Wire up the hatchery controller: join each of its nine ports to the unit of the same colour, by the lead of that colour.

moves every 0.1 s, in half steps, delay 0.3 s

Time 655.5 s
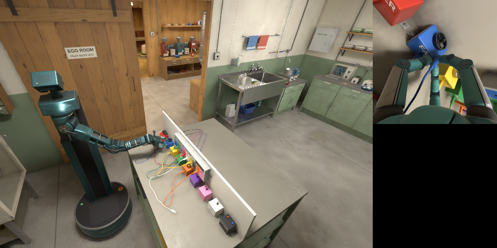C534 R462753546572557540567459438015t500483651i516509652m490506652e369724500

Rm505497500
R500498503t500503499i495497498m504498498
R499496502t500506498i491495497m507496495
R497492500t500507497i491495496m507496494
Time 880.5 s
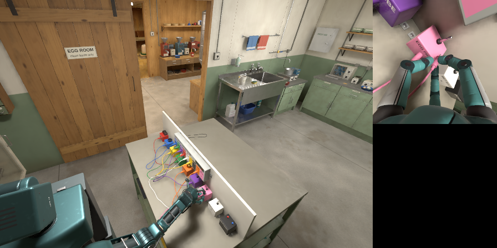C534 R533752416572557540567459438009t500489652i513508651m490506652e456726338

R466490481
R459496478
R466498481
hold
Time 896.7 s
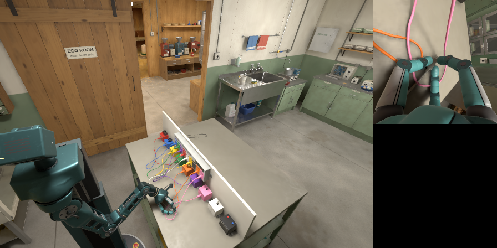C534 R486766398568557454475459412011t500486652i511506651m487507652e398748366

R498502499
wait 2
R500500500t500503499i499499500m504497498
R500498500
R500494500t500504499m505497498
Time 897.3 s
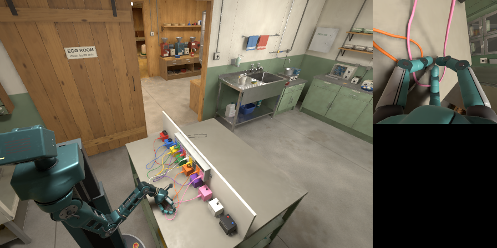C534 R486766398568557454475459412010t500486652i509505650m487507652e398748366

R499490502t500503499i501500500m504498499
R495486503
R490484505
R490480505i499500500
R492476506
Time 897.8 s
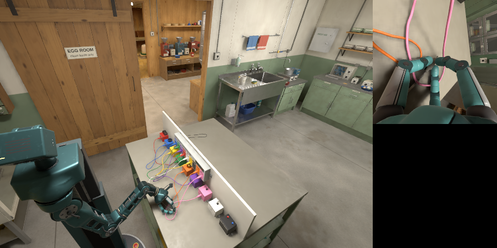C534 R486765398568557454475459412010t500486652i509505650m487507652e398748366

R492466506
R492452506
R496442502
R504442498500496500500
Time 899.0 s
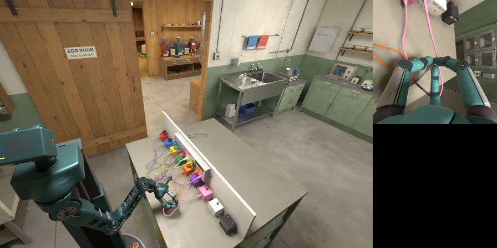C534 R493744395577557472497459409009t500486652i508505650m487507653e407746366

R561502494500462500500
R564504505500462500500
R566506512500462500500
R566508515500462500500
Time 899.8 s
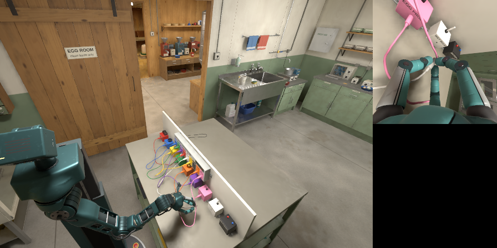C534 R519744394580557517546459421009t500486652i508505650m487507653e427737358

R542504509500476500500
R526502506500484500500t500504499m505497498
R512502502500492500500
hold
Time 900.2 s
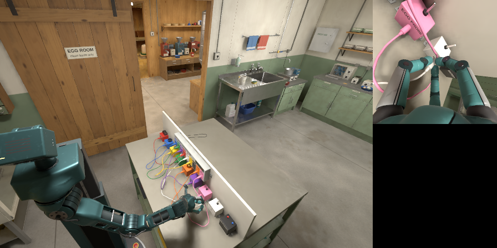C534 R532746398574557536563459435009t500486652i508505650m487507653e440727357

hold
hold
hold
hold
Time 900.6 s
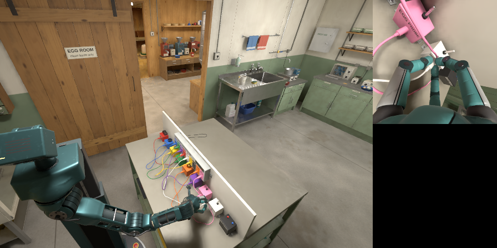C534 R534746399572557540567459438009t500486653i508505650m487507653e442725357

hold
hold
hold
hold
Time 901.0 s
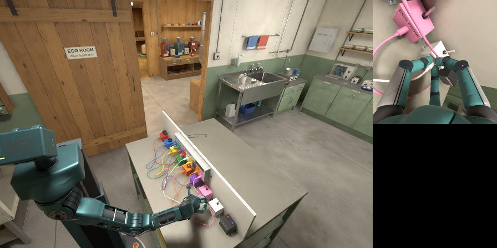C534 R534746399572557539567459438009t500486653i508505650m487507653e442725357

hold
R490500497500502500500
R477500493500506500500
R462500489500512500500
R451500487500514500500
R446500486499516502500
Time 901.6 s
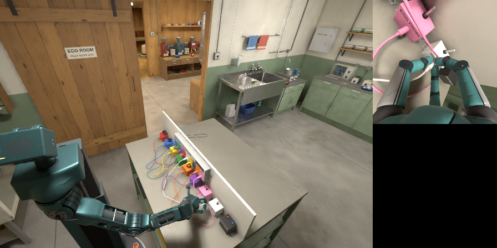C534 R532746398573557538566459437009t500486653i508505650m487507653e440727357

R448502484499518502500
R449504486499520507500
R452506485500520513500
R456506486497524519500
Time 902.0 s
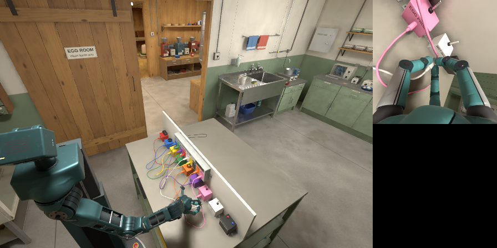C534 R522746395576558529558459429009t500486653i508505650m487507653e430736356

R459508486496526523500
R461508488496526526500
R461510488497526529500
R462510486497526529500
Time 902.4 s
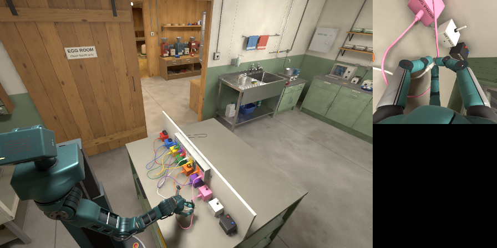C534 R512748391572568515550465421009t500486653i508505650m487507653e425739358

R464510487496524526500
R471508488499520520500
R478504492498516514500
R488502495498508509500
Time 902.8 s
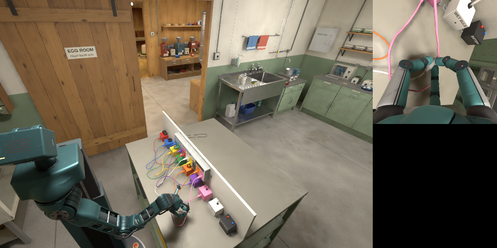C534 R503751388559581501540471413009t500486653i508505650m487507653e425738360

hold
R500500500
hold
hold
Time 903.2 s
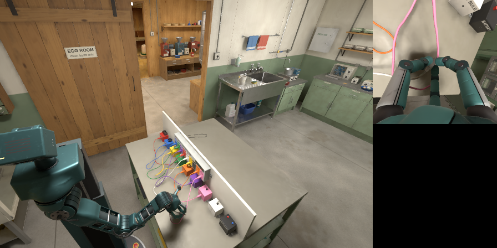C534 R500751386553585496536473411009t500486653i508505650m487507653e425738360

R496506502501504498500
R490514505500506497500
R482524509500510497500
R477530512501514496500
R473532514500516494500
R470530514498514496500
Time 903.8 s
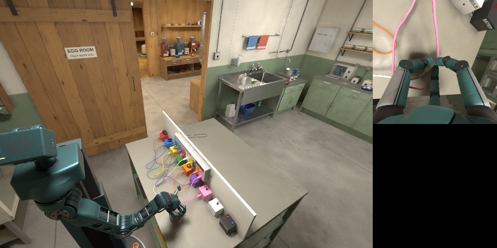C534 R499753387554584494533473410009t500486653i508505650m487507653e422740361

R469524515500510497500
R464516517500506497500
R459510517
R458506519500502500500
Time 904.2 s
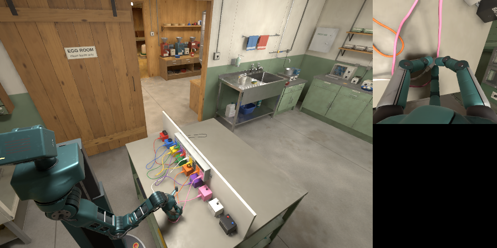C534 R493760390555583488522472407009t500486653i508505650m487507653e413744361

R459502517
R462502517
R470502514
R479502509
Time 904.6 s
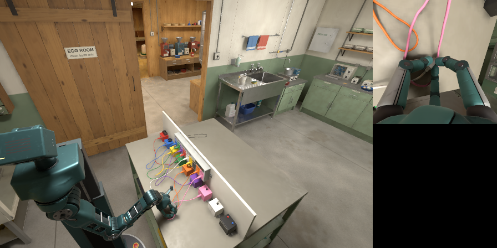C534 R485762394556582487520471406009t500486653i508505650m487507653e406747361

R489500504
hold
hold
hold
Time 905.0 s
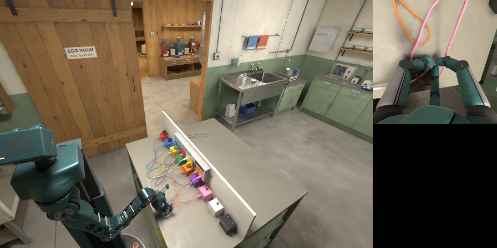C534 R479762396556582487520471406009t500486653i508505650m487507653e403747361

hold
R500500500501490496500
R499500502501482493500
R496500502501474490500
R497500500500468487500
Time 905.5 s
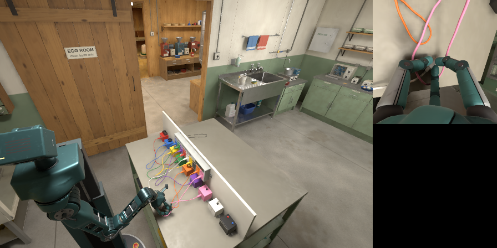C534 R479762396557581488522471407009t500486653i508505650m487507653e402748361

R496502499502466486500
R497502500502464486500
R497500500502464486500
R497500500500464487500
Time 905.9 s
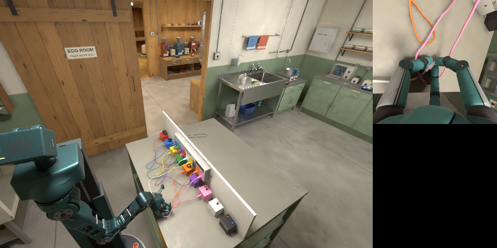C534 R478762397565576502539469413009t500486653i508505650m487507653e398749357

R497500500502466486500
R499498502503466484500
R497496500503468484500
R497492500504470483500
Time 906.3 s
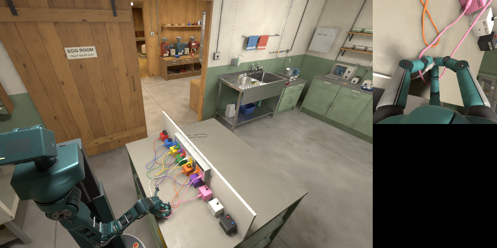C534 R478762397569569521557465425009t500486653i508505650m487507653e394750354

R500482500506476484500
R502472501506482487500
R506460502505492491500
R507452504504502493500
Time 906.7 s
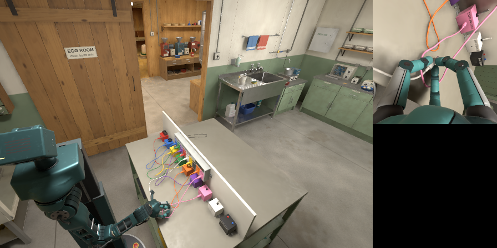C534 R478760398571559538567460438009t500486653i508505650m487507653e392750352

R510444503502508494500
R513438503502512494500
R519434503504514493500
R521436503504516493500
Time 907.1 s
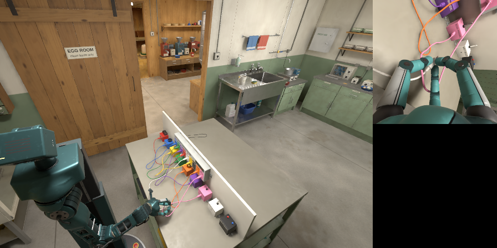C534 R479750399574554541565458437009t500486653i508505650m487507653e396750352

R521444503502516494500
R516456503503512497500
R509476502501506498500
hold
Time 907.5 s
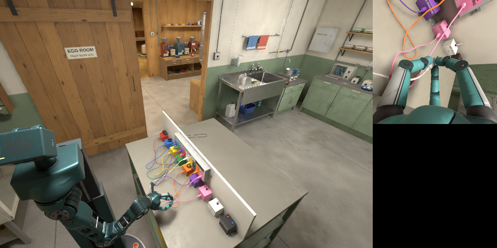C534 R484737399580549533556456430009t500486653i508505650m487507653e403748355

hold
hold
hold
hold
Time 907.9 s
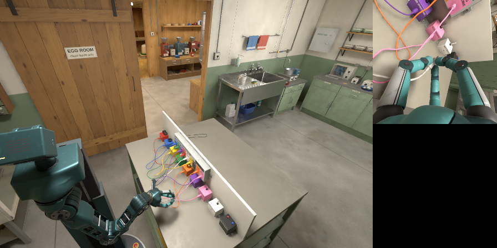C534 R485734399581549531554456428009t500486653i508505650m487507653e405747356

R519500493
R540502487499500502500
R561504484499498504500
R574506481
R580506477499498504500
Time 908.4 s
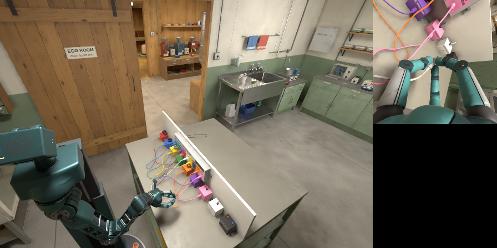C534 R489734398581549531554456428009t500486653i508505650m487507653e408746356

R580506477
R582508481497496503500
R580512487497494503500
R578520498499494504500
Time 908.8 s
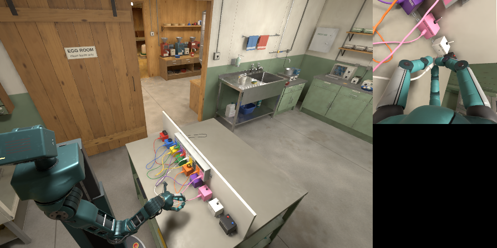C534 R505735394579552532556458429009t500486653i508505650m487507653e420741355

R576528510499492504500
R573532520496490505500
R566532522496490505500t500505498i499499500m506497497
R553528521497492503500m507496497
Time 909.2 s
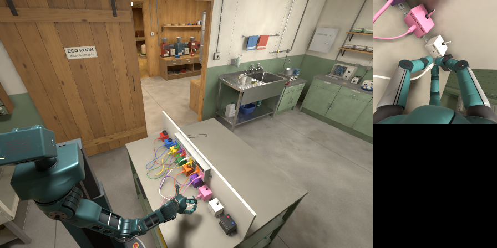C534 R520739393576554535561458432009t500486653i508505650m487507653e429736355

R537522516499494502500i498499499
R519512508
Ri500500499m505497497
Rt500504498i501501500
